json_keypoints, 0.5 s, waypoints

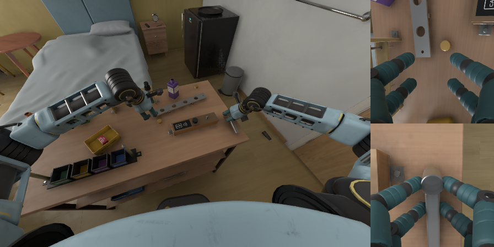R 499 -308 40, 37 7 -93, 18 -98 0, 19, tips 19 -17 130, 19 18 131, -19 14 131, -19 -13 130. L 518 92 150, 41 -13 -90, -90 -21 -38, 41, tips 19 28 131, 19 -28 131, -19 -28 131, -19 28 131. Base. Camera 125 -11 567, 57 -8 -82, -14 -99 0
{"right": {"points": [454.2, -315.7, 150.8, 495.3, -288.5, 39.7, 502.3, -326.6, 39.7], "thumb": [18.8, -17.4, 129.7], "index": [18.6, 17.6, 130.9], "middle": [-18.6, 14.1, 130.7], "ring": [-18.6, -13.1, 130.4]}, "left": {"points": [467.8, 108.4, 257.8, 490.2, 86.1, 138.1, 544.8, 98.8, 161.4], "thumb": [18.6, 28.5, 131.2], "index": [18.6, -28.4, 131.0], "middle": [-18.6, -28.4, 130.8], "ring": [-18.6, 28.2, 130.9]}, "base": [0.0, 0.0, 0.000]}

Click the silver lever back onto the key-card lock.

{"right": {"points": [453.9, -315.4, 176.6, 496.3, -295.6, 65.5, 500.7, -319.0, 65.5], "thumb": [18.7, 15.4, 109.6], "index": [18.6, -30.4, 91.9], "middle": [-18.6, -31.4, 91.9], "ring": [-18.6, 31.1, 92.3]}, "left": {"points": [467.4, 108.7, 258.0, 489.7, 86.2, 138.3, 544.7, 99.1, 161.7], "thumb": [18.6, 28.4, 130.4], "index": [18.6, -28.2, 130.8], "middle": [-18.6, -28.1, 130.8], "ring": [-18.6, 28.2, 130.8]}, "base": [0.1, -0.1, 0.000]}
